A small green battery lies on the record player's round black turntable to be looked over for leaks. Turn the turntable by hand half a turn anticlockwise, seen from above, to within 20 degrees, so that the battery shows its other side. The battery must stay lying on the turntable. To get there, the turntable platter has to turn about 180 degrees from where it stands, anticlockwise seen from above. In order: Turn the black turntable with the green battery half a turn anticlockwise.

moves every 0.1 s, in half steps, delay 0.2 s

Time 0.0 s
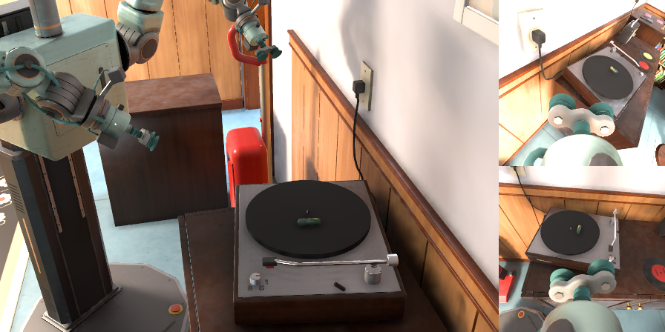C531 R448631488579560512533473410040e344577444 L509633607549553431421494439040e452543628

hold
L503502492504502499500e510504481
L510508481508506497500e524510449
L523520457513510494500e534516421
L536530433521512493500e532522405
L541538416523514493500e527526396
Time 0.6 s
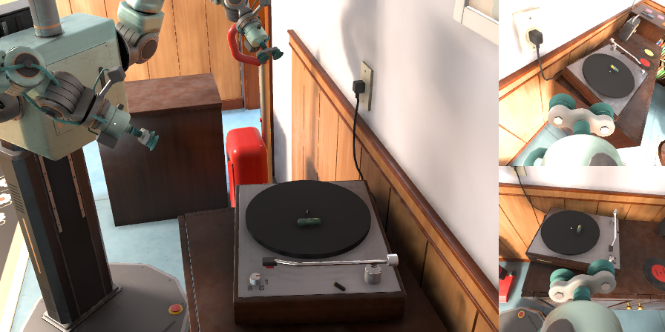C531 R448631489579560511533473410040e344577444 L510634605548555432419497441040e454543623

L543540412525516491500e522534390
L545542409525516491500
L545544409525516491500e508538406
L545548409525516491500e503542413
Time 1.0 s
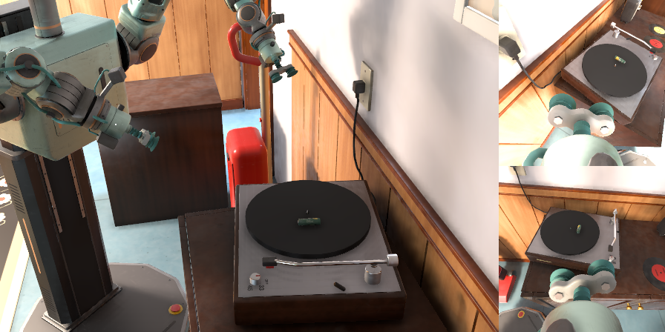C531 R448631488579560511533473410040e344577444 L519642587544564437414511451040e461549602

L547548411525516491500e501548413
L545550413525516491500e501554413
L543554412525516491500e503548433
L543556414525516489500e508538457
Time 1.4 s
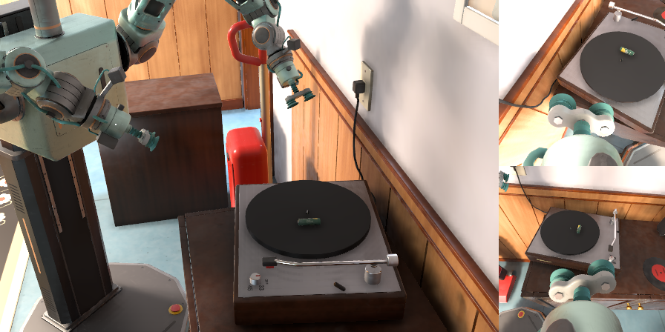C531 R448631488579560511533473410040e344577445 L530653566541573445409525466040e462561579

L543558416525516489500e516536472
L544560420525516491500e520540471
L542564422525514491500e525548473
L539568426525516489500e524558469
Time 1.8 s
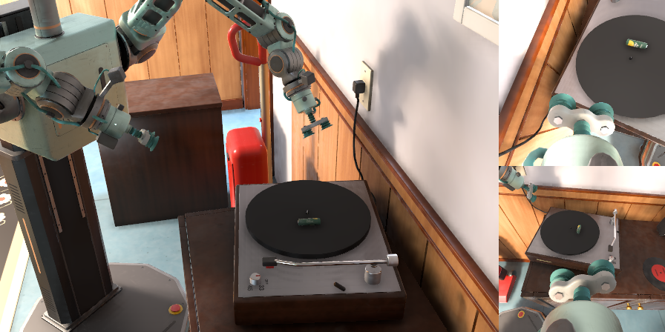C531 R448631488579560511533473410040e344577445 L538664551539579452408534481040e464567573

L536572433525516489500e527562472
L531570444525516491500e527560476
L525560458523514491500e522552481
L517546474519512491500e512542482
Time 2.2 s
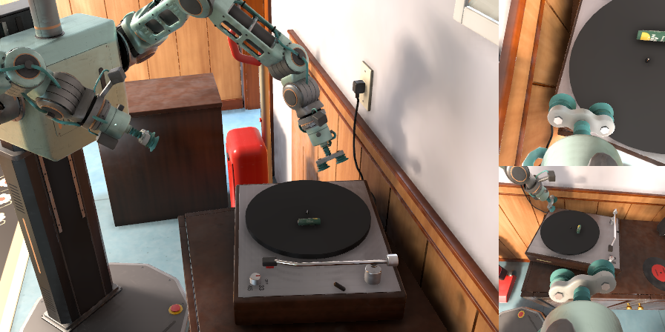C531 R448631488579560512533473410040e344577445 L545678535539584462409542499040e470579567

L510530485513508494500
L505516493508504497500
hold
hold
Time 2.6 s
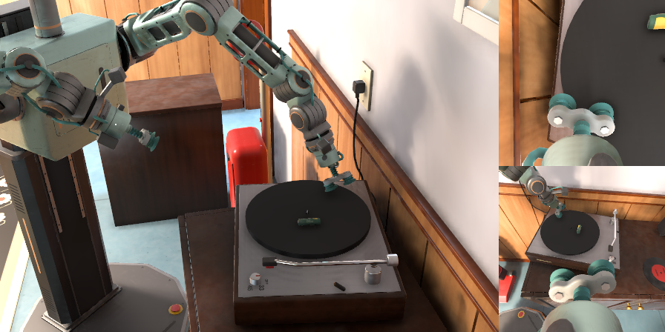C531 R448631488579560512533473410040e344577444 L549687530540586470411545511040e473588563

L500498500500500498500
hold
L500500500
L500504502
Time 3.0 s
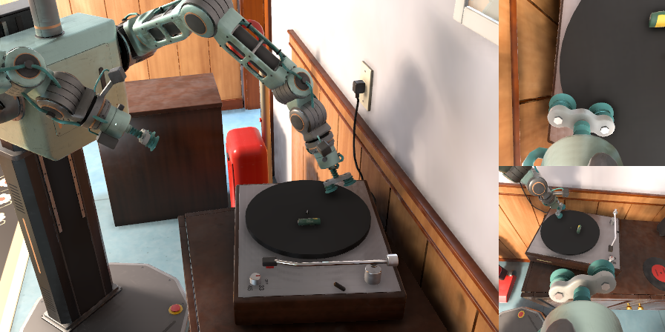C531 R448631488579560512533473410040e344577445 L549688530541586470412546511040e473589563

L500510502
L500512502
L500512500
L500512500
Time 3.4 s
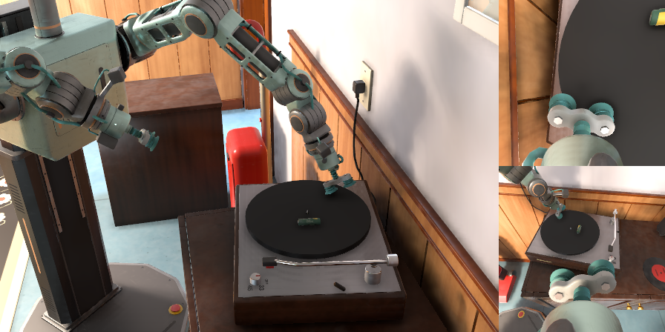C531 R448631488579560512533473410040e344577444 L549689530541586470412546511040e474590562

L500514500
L500514500
L500512500
L500512500
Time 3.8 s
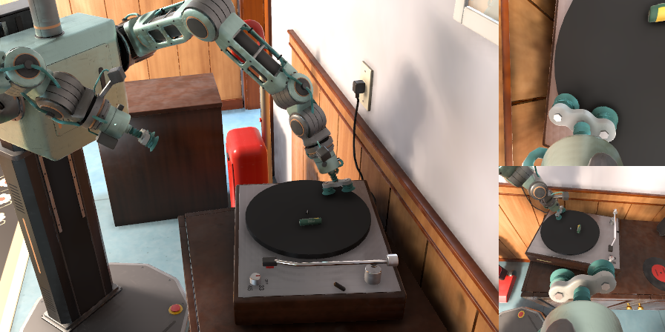C531 R448631488579560512533473410040e344577444 L549692530541586470412546511040e474592562

L500514502
L500500500
L502496502
hold
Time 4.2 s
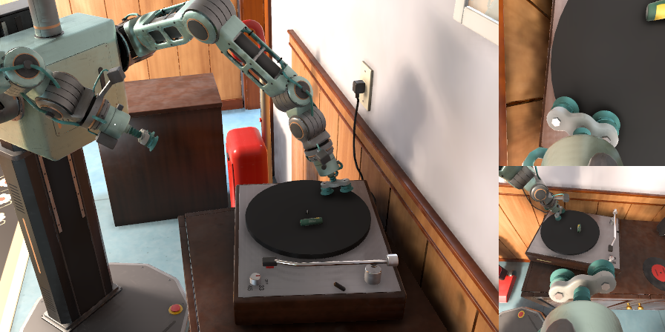C531 R448631488579560512533473410040e344577444 L548693530541586470412546511040e475592562

hold
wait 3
L496506502
L491506505
L477504511502502500500
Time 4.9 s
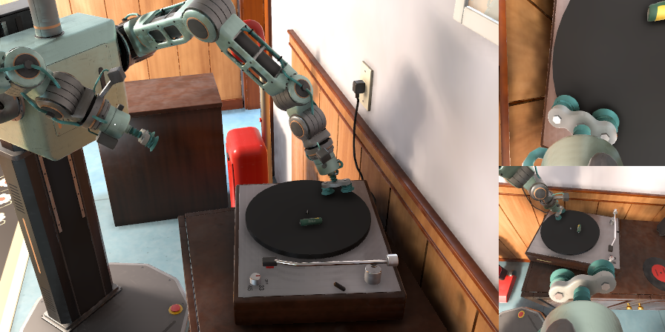C531 R448631488579560512533473410040e344577444 L549692530541586470412546511040e475592562

L466504515502502502500
L447506513502504502500
L433504509500508502500
L419504496500512502500
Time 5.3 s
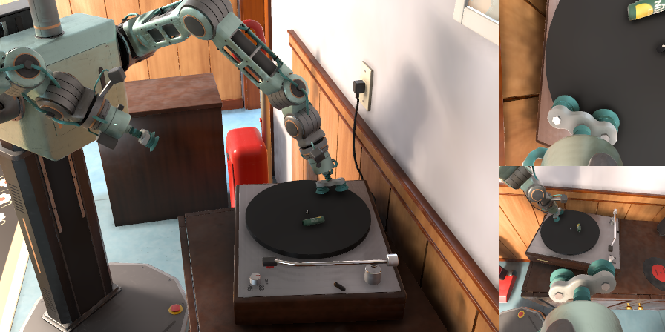C531 R448631488579560512533473410040e344577444 L543692532540587471411545512040e471588561

L413504483502514502500
L413506465502516502500
L419506450500518500500e463486483
L429504435500520500500e477488491
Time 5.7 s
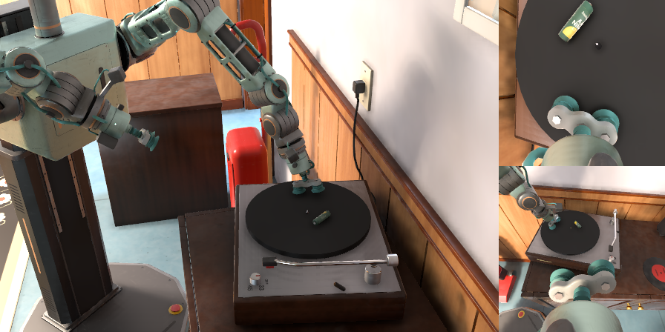C531 R448631488579560512533473410040e344577444 L529693531537588469412544519040e465584558

L442504423500520500500e487496496
L456504413498518498500
L472504409496516499500e496518486
L490504407496514499500
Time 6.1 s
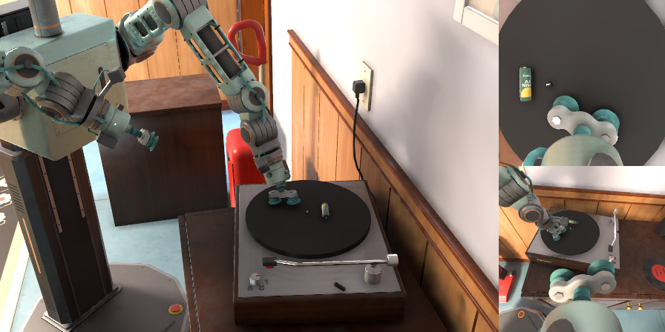C531 R448631488579560512533473410040e344577444 L515693518532588465415543531040e459582556

L506504406496510497500
L523504414496506497500
L535504427496502497500
L539504444
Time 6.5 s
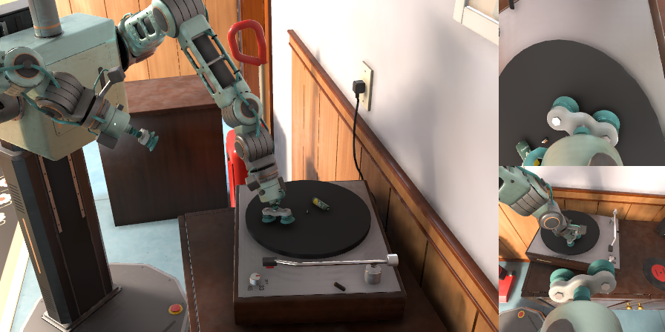C531 R448631488579560511533473410040e344577444 L512693499530587461419545538040e459587553

L539504461496500497500
L531504476
L523504487
L513506494
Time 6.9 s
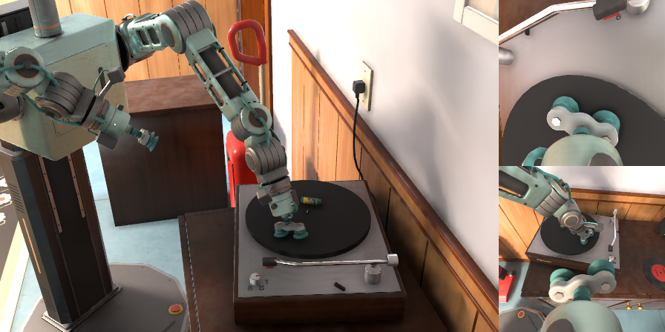C531 R448631488579560511533473410040e344577444 L519693487530586459420546537040e463595551

hold
hold
hold
L502496502
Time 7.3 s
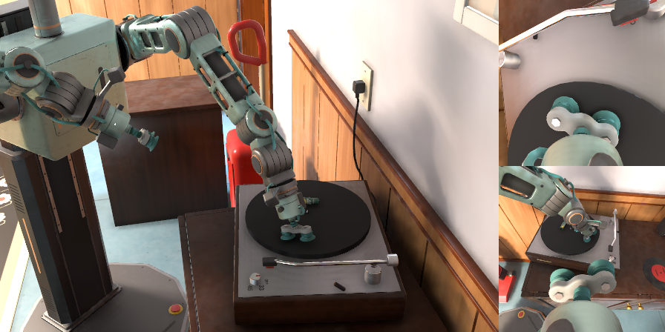C531 R448631488579560512533473410040e344577444 L521693485531585458420547537040e464598551

L502484502e503484510
L501462504500498500500e509466521
L495440509e510448531
L486422518e510430543
L477416527502500500500e509424551
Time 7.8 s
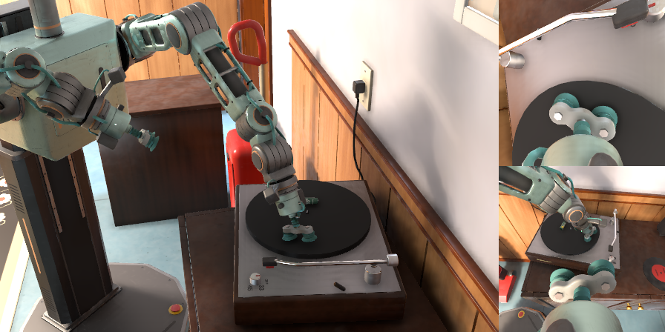C531 R448631488579560512533473410040e344577444 L522689485531586459420547537040e465594553

L471422538502500502500e497420551
L464432547
L457442558502500502500
L452452565
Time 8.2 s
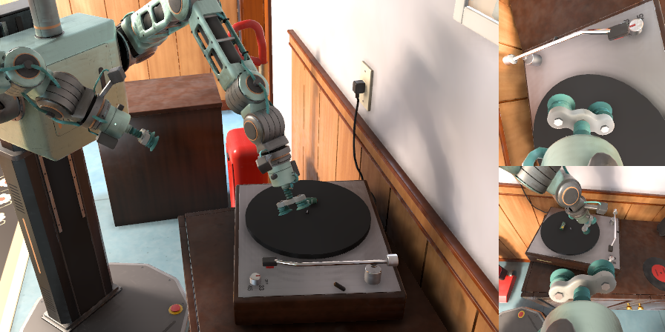C531 R448631488579560512533473410040e344577444 L518673491531586459419547536040e466579563

L453466561502498502500
L459476556
L471486540
L481494525502500502500
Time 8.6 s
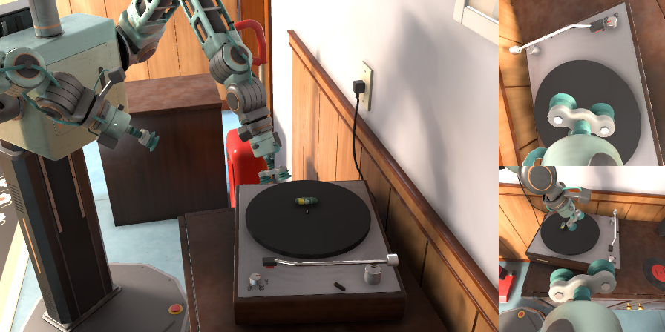C531 R448631488579560512533473410040e344577444 L507662504531586460419546536040e458562574

L491498511
hold
hold
hold
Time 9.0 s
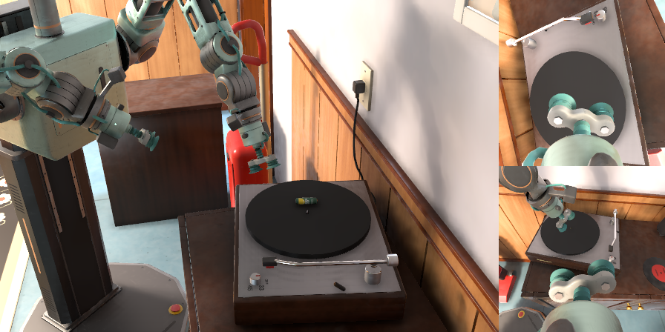C531 R448631488579560512533473410040e344577444 L503661509530587461419545537040e457559576

hold
hold
hold
hold
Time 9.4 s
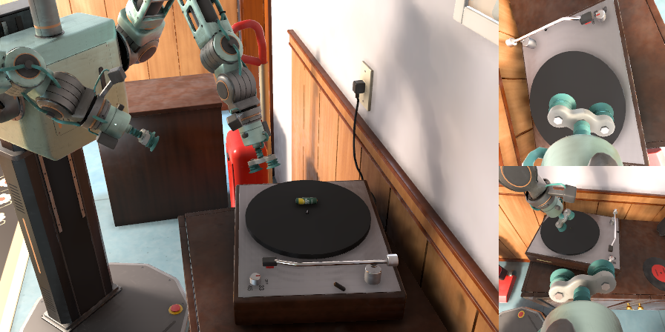C531 R448631488579560512533473410040e344577444 L503661509530587461418545537040e457559576

hold
hold
hold
hold
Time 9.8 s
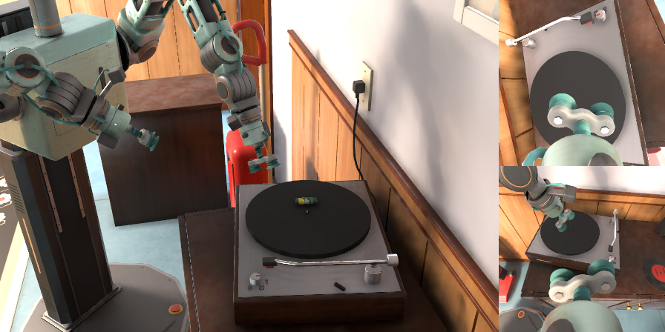C531 R448631488579560512533473410040e344577444 L503661509530587461418545537040e457559576

done
